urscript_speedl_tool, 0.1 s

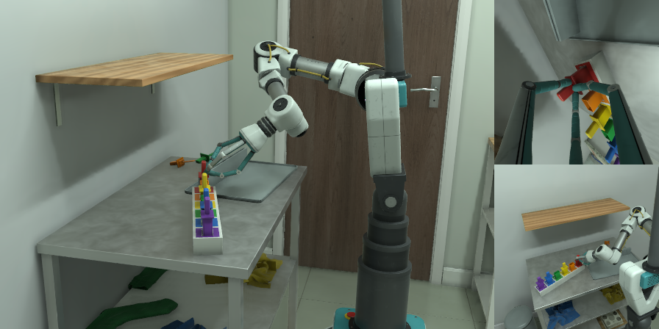R -110 470 1580, -77 63 -9, 42 39 -82, 13, tips 0 -18 199, -2 -2 191, -17 7 199. Base. Camera 567, 0 27 96, 100 -1 0

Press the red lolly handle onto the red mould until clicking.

speedl(in_tool([-0.037, -0.024, -0.036, 0.00, 0.00, 0.00]), a=5)
rq_move(255)
set_thumb([0.000, -0.063, 0.020])
set_index([-0.021, -0.007, -0.016])
set_middle([-0.094, 0.038, 0.030])
set_base([0.000, 0.000, 0.00])
